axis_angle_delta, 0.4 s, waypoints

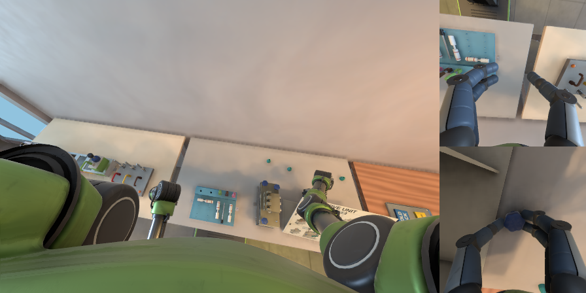R 381 -523 24, 0 0 -100, 94 34 0, 25, tips 0 -21 144, 12 22 146, -12 21 146. L 198 294 238, 0 0 -100, 0 100 0, 48, tips 0 33 145, 12 -32 146, -12 -32 147. Base. Camera 98 10 1022, 50 8 -86, 16 -99 0

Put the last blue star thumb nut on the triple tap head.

right position: 0.4 1.5 3.5; rotation: -0.13 0.11 0.99 4.2; gripper: 1.0; thumb: 0.0 1.0 -0.4; index: 0.0 -0.9 -0.3; middle: 0.0 -0.9 -0.2
left position: 0.0 0.0 0.0; rotation: -0.11 -0.99 -0.01 0.1; thumb: 0.0 0.0 0.0; index: 0.0 0.0 0.0; middle: 0.0 0.0 0.0
base: 0.0 0.0 0.0
